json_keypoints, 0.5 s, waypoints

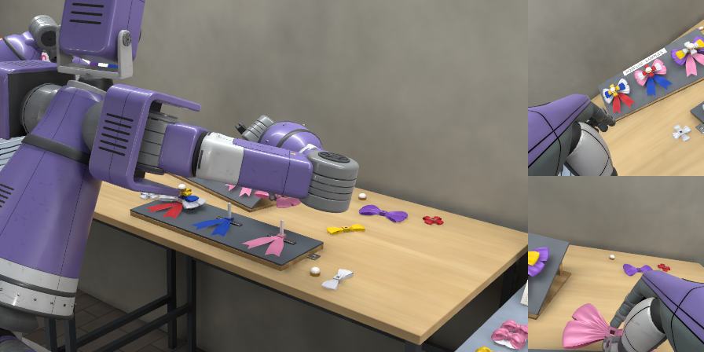R 506 -151 105, 13 35 -93, 94 -33 1, 5, tips 15 32 125, 16 60 125, 6 44 73, -10 41 65. L 388 381 249, 0 0 -100, -100 0 0, 96, tips 15 12 123, 21 -106 124, 4 -106 125, -13 -107 122. Base. Camera -792 -1108 690, 75 58 -32, 62 -79 3
{"right": {"points": [491.1, -193.3, 216.6, 494.7, -147.4, 105.1, 517.9, -155.5, 105.2], "thumb": [15.3, 32.1, 124.6], "index": [15.6, 59.7, 125.4], "middle": [6.3, 43.6, 72.5], "ring": [-10.0, 40.6, 64.6]}, "left": {"points": [387.6, 380.7, 369.4, 329.6, 380.7, 249.5, 445.6, 380.7, 249.4], "thumb": [15.0, 12.0, 123.1], "index": [21.1, -105.7, 124.2], "middle": [4.0, -106.2, 125.3], "ring": [-12.6, -106.9, 121.5]}, "base": [0.0, 0.0, 0.000]}

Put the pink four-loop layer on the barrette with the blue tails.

{"right": {"points": [474.9, -106.3, 224.1, 465.1, -60.9, 113.0, 486.7, -61.2, 113.1], "thumb": [15.4, 34.2, 124.1], "index": [15.6, 58.3, 125.0], "middle": [6.3, 43.5, 72.3], "ring": [-10.0, 40.5, 65.2]}, "left": {"points": [387.6, 380.8, 369.3, 329.5, 380.8, 249.3, 445.5, 380.8, 249.2]}, "base": [0.0, 0.1, 0.000]}
